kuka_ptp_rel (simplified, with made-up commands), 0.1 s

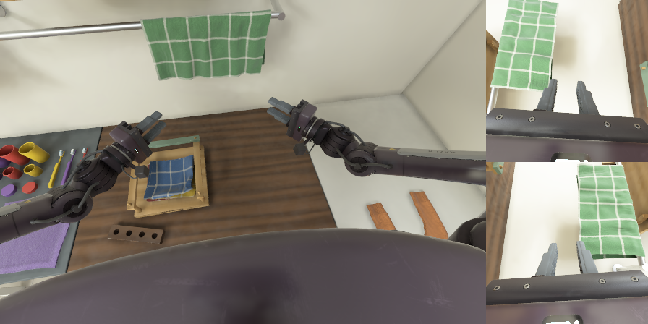R joints 65 72 -110 112 36 9 -25, 541 -157 1064, 73 68 -1, -2 3 100, 30. L joints 63 76 -108 116 36 6 -27, 530 175 1065, 77 -63 -3, 1 5 -100, 30. Torso joints 801. Base. Head -8 60. Camera 121 -9 1494, 49 -7 -87, -14 -99 0

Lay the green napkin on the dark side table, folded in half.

R: PTP_REL {A1 -0.97, A2 -1.63, A3 0.28, A4 -2.28, A5 2.70, A6 1.30, A7 -1.91}
L: PTP_REL {A1 -0.11, A2 -0.93, A3 0.19, A4 -0.98, A5 1.10, A6 -0.23, A7 -2.95}
